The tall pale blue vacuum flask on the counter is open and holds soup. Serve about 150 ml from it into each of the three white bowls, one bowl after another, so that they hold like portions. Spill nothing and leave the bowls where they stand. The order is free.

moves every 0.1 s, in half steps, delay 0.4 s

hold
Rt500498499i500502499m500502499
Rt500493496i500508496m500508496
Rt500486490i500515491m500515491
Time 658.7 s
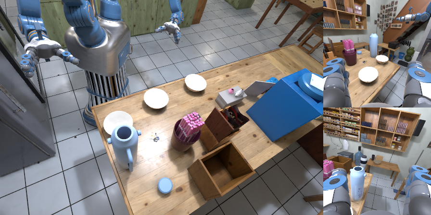C555 R421607357558507419420487441115t500428616i515570617m485570617e399539443 L530649489468507406406489531115t500572616i515429617m485429617e510585571

Rt500483486i500517487m500517487
Rt500486487i500514488m500514488
Rt500491492
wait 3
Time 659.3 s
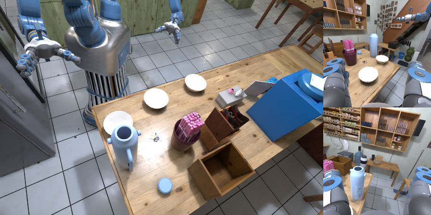C555 R421607357558507419420487441115t500417608i515582611m485582611e399539443 L530649489468507406406489531115t500572616i515429617m485429617e510585571

hold
R502504501502498501500i500503497m500503497
R506510502505496503500
R509518504509494504500
R514526504511492505500
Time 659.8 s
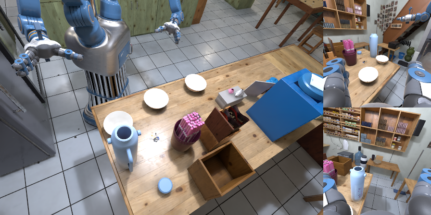C555 R421607357558507419420487441115t500409600i515588606m485588606e399539443 L530649489468507406406489531115t500572616i515429617m485429617e510585571

R516534505515488507500
R516540508518486509500
R516546513521486511500
R516554515523484515500
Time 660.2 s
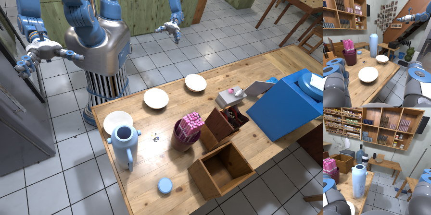C555 R423610358560511421422488439115t500409600i515589604m485589604e399540443 L530650489468507406406489531115t500572616i515429617m485429617e510585571

R512562518526484519500
R509566520529484521500
R502570523530482524500
R494574524529482528500
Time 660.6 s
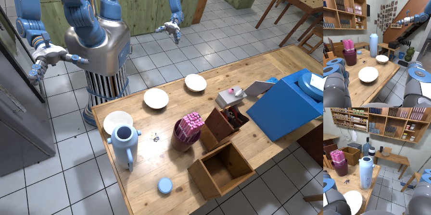C555 R426618359566525430429492430115t500409600i515590604m485590604e400540440 L530650489468507406406489531115t500572616i515429617m485429617e510585571

R486578525529484533500
R476576522528486537500
R465574520526486541500
R455572514522486543500
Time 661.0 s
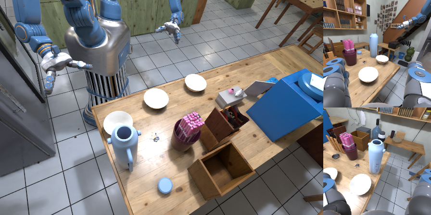C555 R428633364569549446440497420115t500409600i515590604m485590604e401542435 L530650489468507406406489531115t500572616i515429617m485429617e510585571

R445568505516488546500
R439560494512488548500
R435552482506488549500
R434546469497486548500e503520466
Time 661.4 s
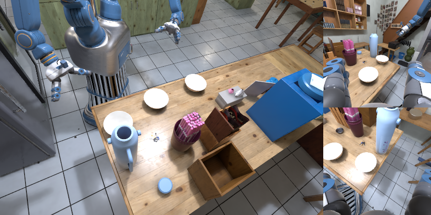C555 R424650369557575467450500413115t500409600i515590604m485590604e402544428 L530650489468507406406489531115t500572616i515429617m485429617e510585571

R437538454491486547500e501520465
R441528440483484544500e504522464
R457518427477482540500e507522467
R471510417471480534500e507526467
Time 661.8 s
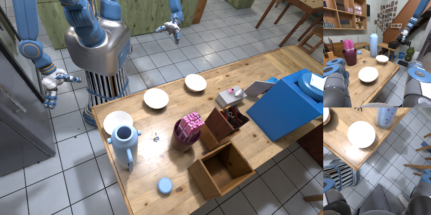C555 R411663367529593479460492409115t500409600i515590604m485590604e404548420 L530650489468507406406489531115t500572616i515429617m485429617e510585571

R488504409466476526500
R509500406465472518500
R530498405462468511500e506530466
R551494411461466501500e510530466
